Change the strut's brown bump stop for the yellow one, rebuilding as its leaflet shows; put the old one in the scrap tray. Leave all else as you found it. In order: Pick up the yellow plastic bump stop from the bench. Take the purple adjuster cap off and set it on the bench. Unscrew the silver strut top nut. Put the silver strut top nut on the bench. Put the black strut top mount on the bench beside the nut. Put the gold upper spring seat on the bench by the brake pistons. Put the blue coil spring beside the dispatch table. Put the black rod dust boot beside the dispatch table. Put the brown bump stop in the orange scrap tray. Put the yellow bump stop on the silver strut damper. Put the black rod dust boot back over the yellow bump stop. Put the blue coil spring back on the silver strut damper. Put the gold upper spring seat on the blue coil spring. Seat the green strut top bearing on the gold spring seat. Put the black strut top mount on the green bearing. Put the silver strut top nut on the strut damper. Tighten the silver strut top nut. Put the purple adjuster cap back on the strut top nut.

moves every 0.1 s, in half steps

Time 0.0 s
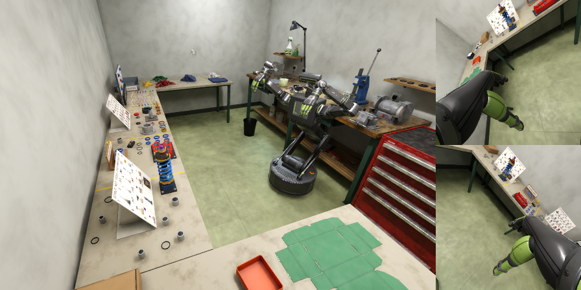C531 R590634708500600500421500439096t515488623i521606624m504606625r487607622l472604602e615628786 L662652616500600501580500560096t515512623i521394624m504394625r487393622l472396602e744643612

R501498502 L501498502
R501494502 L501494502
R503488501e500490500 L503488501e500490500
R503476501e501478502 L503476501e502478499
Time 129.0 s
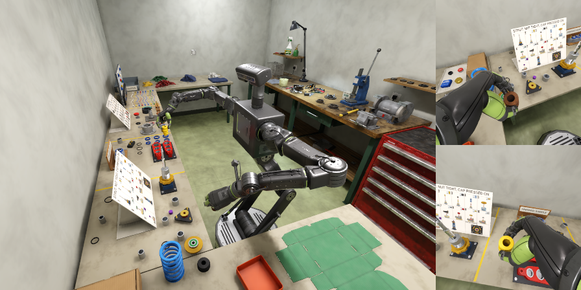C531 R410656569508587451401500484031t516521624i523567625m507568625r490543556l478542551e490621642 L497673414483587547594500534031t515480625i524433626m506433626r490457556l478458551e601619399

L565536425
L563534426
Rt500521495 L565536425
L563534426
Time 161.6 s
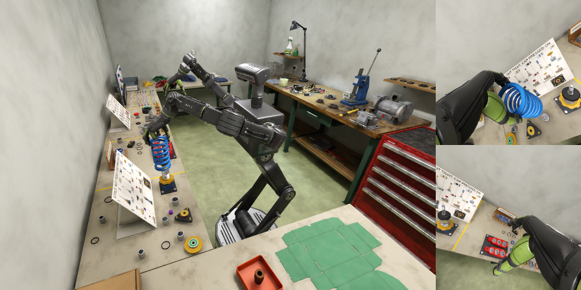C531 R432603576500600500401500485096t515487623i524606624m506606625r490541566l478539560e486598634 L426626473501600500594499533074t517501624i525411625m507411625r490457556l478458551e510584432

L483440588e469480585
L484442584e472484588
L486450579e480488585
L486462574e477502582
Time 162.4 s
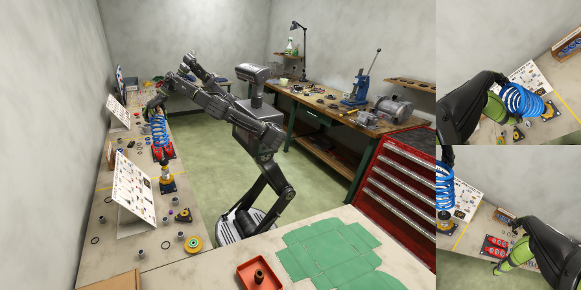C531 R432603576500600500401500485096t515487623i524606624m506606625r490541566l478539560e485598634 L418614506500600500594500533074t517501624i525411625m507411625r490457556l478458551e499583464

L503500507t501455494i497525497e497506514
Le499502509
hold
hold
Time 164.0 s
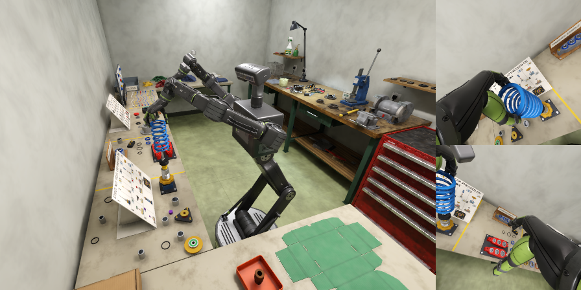C531 R432603576500600500401500485096t515487623i524606624m506606625r490541566l478539560e485598634 L418622507502600498594499533074t514501624i524412625m506411625r490457556l478458551e498586464

L504556499497500499500e484536491
L506560498
L505556496t503455495i497524498
L504552499e484542491
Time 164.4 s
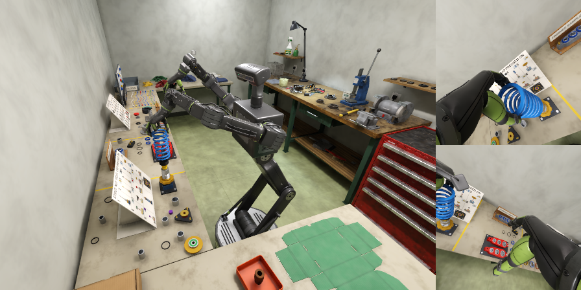C531 R432603575500600500401500485096t515487623i524606624m506606625r490541566l478539560e485598634 L418637507502600497594499533074t514501624i524412625m506411625r490457556l478458551e495593461

L504550499
L504554499e486546492
L504560499e485552495
L504568500
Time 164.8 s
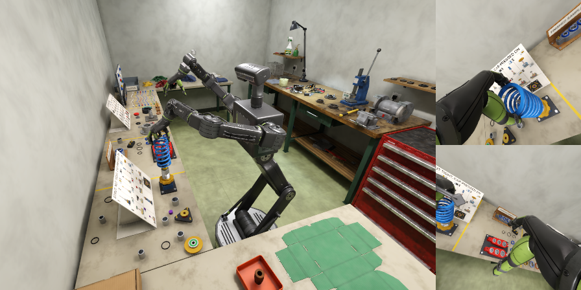C531 R432603576500600500401500485096t515487623i524606624m506606625r490541566l478539560e485598634 L418651507503600497594499533074t515501624i524412625m506411625r490457556l478458551e491604458

L504572499e487560499
L504570499
L504558499
L504540499
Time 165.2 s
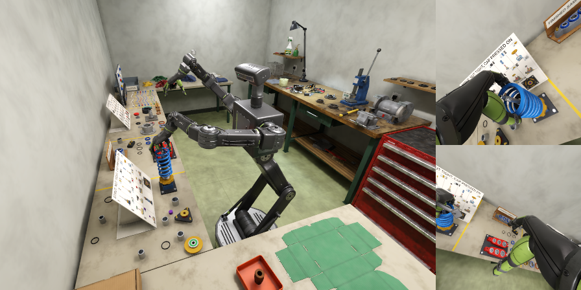C531 R432603575500600500401500485096t515487623i524606624m506606625r490541566l478539560e486598634 L418667507503600497594499533074t515501624i524412625m506411625r490457556l478458551e490615456

L506516500t504455494
L506498498
L504490499
hold
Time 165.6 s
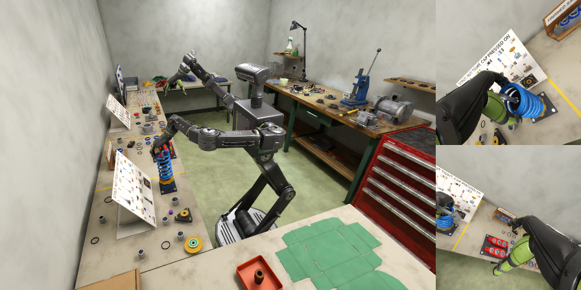C531 R432603576500600500401500485096t515487623i524606624m506606625r490541566l478539560e486598634 L418670507502600497594499533074t517501624i524412625m506411625r490457556l478458551e490617456

hold
hold
L503492497
Lt501455494
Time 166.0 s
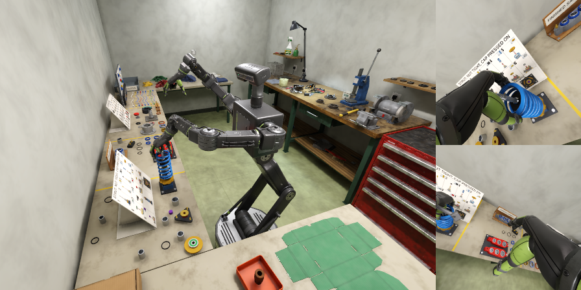C531 R432603576500600500401500485096t515487623i524606624m506606625r490541566l478539560e486598634 L418670507503600497594499533074t517501624i524412625m506411625r490457556l478458551e490617456

hold
hold
hold
L504496499498500501500e500512504
L504500499e498524505
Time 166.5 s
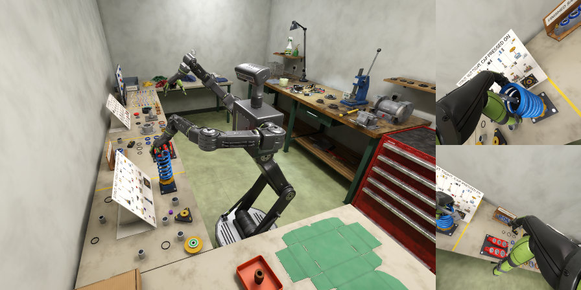C531 R432603576500600500401500485096t515487623i524606624m506606625r490541566l478539560e485598634 L418671507502600496594499533074t516501624i524412625m506411625r490457556l478458551e489618456

L504506500
L504508499t500455495m500523496
L504514499
L504514499
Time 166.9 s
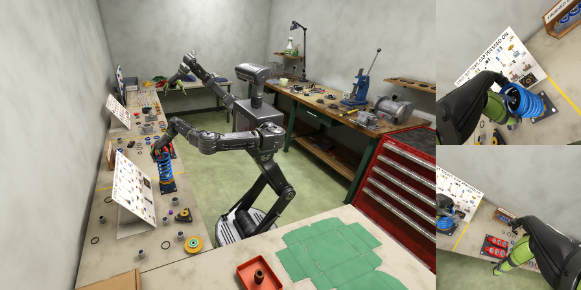C531 R432603575500600500401500485096t515487623i524606624m506606625r490541566l478539560e486598634 L418674507503600496594499533074t515501624i524412625m506411625r490457556l478458551e489622456

L504510499
L504504500
hold
hold
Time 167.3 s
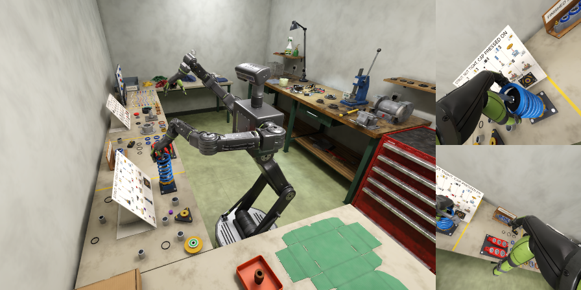C531 R433602576500600500401500485096t515487623i524606624m506606625r490541566l478539560e486598634 L418676507502600496594500533074t515501624i524412625m506411625r490457556l478458551e489623456

hold
L501494497500500500500
hold
hold
hold
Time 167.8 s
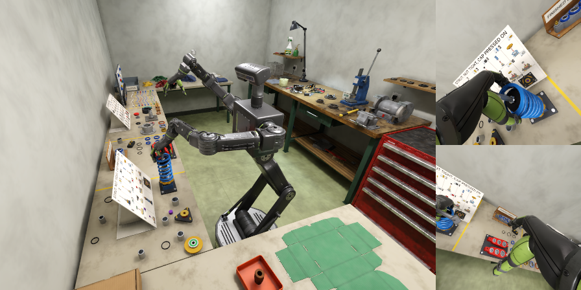C531 R432603575500600500401500485096t515487623i524606624m506606625r490541566l478539560e485597634 L418676507502600496594499533074t515501624i524412625m506411625r490457556l478458551e489623456

L504492499
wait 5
Lt503454494m500523495
hold
hold
L504498499t502472500i498515500m500514498
Lt500495501i500503500m500503500
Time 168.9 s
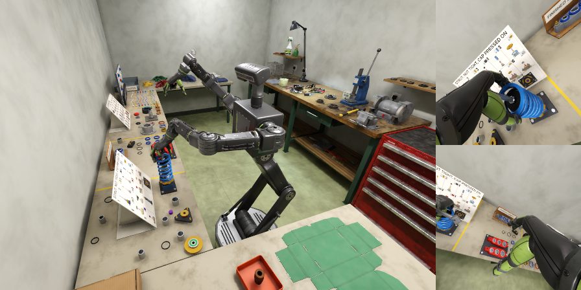C531 R432603576500600500401500485096t515487623i524606624m506606625r490541566l478539560e485597634 L418676507502600496594500533075t515501624i524412625m506411625r490457556l478458551e489623456

Lt500502500i500498500m500498500
Lt499503500i500497500m500496500
Lt499507500i500490500m500489500r500501501l500501501
Lt499510498i499483498m500482499r500501502l500500503
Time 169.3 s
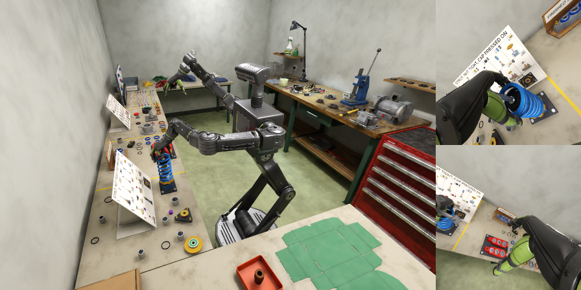C531 R432603576500600500401500485096t515487623i524606624m506606625r490541566l478539560e485597634 L418676507502600496594499533085t515506624i524406626m506406626r490457556l478458551e489623456

Lt500507499i499487499m500487500r500502506l500501504
Lr500501504l501502506
Lr500501507
Lm500501500r500501505l500501502
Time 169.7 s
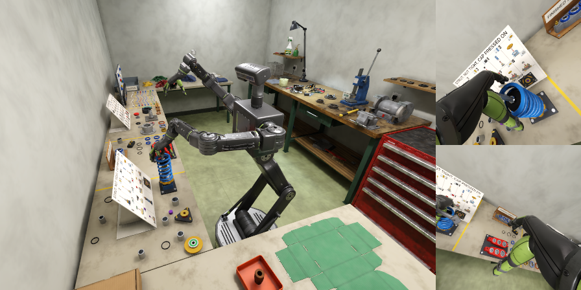C531 R432603576500600500401500485096t515487623i524606624m506606625r490541566l478539560e485598634 L418676507502600496594499533096t515513623i523395625m506393626r490459562l478460557e489623456

Lr500501503l500500502
Lr500500502
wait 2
Ll501501501
hold
L504496499
hold
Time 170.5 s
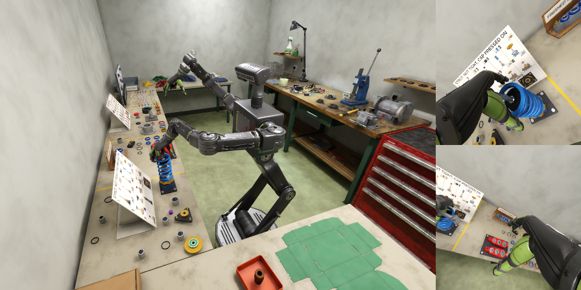C531 R432603576500600500401500485096t515487623i524606624m506606625r490541566l478539560e485598634 L418676507502600496594499533096t515513623i523395625m506394626r490460566l479461560e489623456

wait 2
L504500499
L503504497
L503506497
hold
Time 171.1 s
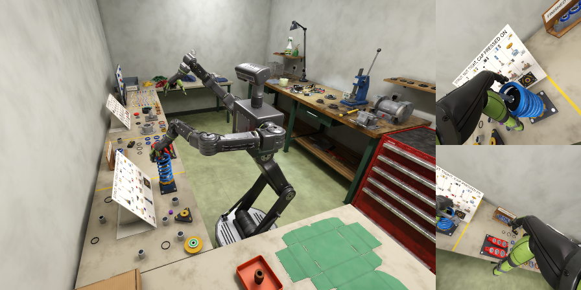C531 R432603576500600500401500485096t515487623i524606624m506606625r490541566l478539560e485598634 L418677507502600496594499533096t515513623i523395625m506394626r490460566l479461560e489624456

L502490499
L503464501
L505444496
L512434482
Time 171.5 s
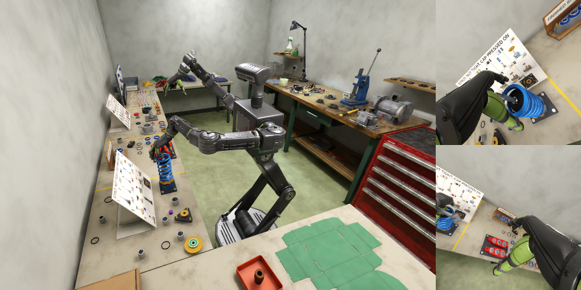C531 R432603576500600500401500485096t515487623i524606624m506606625r490541566l478539560e485598634 L418670507502600496594499533096t515513623i523395625m506394626r490460566l479461560e489621456

L520442464
L529472443502500499500e516480442
L536502428
L538520423
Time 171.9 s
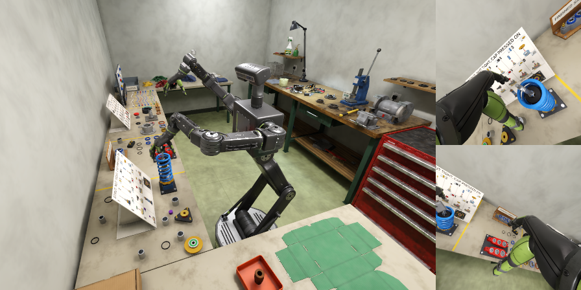C531 R432603576500600500401500485096t515487623i524606624m506606625r490541566l478539560e485598634 L424664496502600497594499533096t515513623i523395625m506394626r490460566l479461560e493617443

L540532422
L541540419501500502500
L544544414
L545546411502500499500e552522424
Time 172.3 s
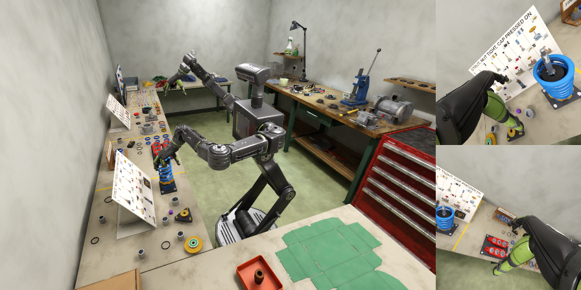C531 R432603575500600500401500485096t515487623i524606624m506606625r490541566l478539560e486598634 L432673478501600497594500533096t515513623i523395625m506394626r490460566l479461560e502622425

L545544411e558518428
L545544411e562520433
L545544411e566522438
L543546412500500500500e570524442
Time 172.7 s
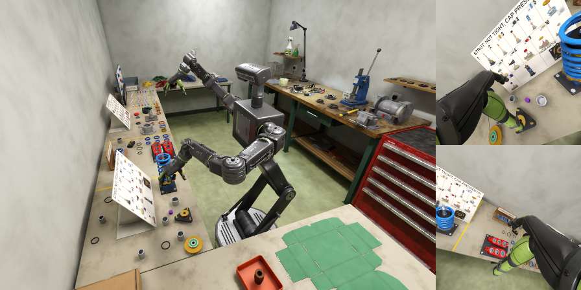C531 R432602575500600500401500485096t515487623i524606624m506606625r490541566l478539560e486598634 L442683458501600498594500533096t515513623i523395625m506394626r490460566l479461560e516627410

L543546412e572522448
L544544414e572516454
L545544411503500501500e574512460
L545544411
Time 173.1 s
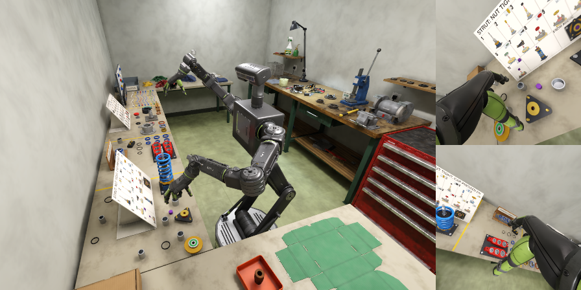C531 R432603575500600500401500485096t515487623i524606624m506606625r490541566l478539560e486598635 L451693439501600499594500533096t515513623i523395625m506394626r490460566l479461560e533630399

L545546413
L545546411
L543544412
L543544412
